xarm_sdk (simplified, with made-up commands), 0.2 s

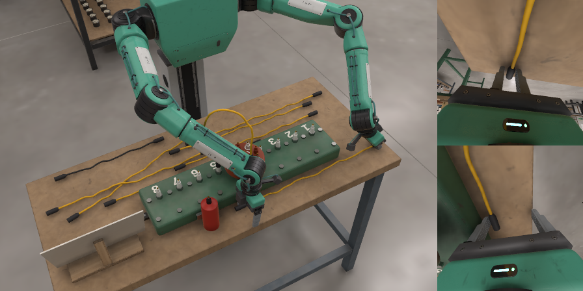R 736 -121 17, 1 -10 -100, 100 2 1, 93. L 688 465 16, -2 51 -86, -100 -2 1, 25. Base. Camera 1542 -560 1320, -63 27 -72, 44 90 -5
right.set_servo_cartesian([736.1, -121.2, 16.8, 179.3, 5.5, 90.8])
right.set_gripper_position(721)
left.set_servo_cartesian([687.8, 465.2, 16.3, 179.2, 30.7, -89.0])
left.set_gripper_position(191)
base.move(0.0, 0.0, 0.0)

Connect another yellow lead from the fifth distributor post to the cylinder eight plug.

right.set_servo_cartesian([734.7, -121.4, 11.7, 179.1, 5.5, 90.9])
right.set_gripper_position(725)
left.set_servo_cartesian([686.6, 465.9, 13.0, 179.3, 30.7, -89.0])
base.move(-0.1, 0.0, 0.0)
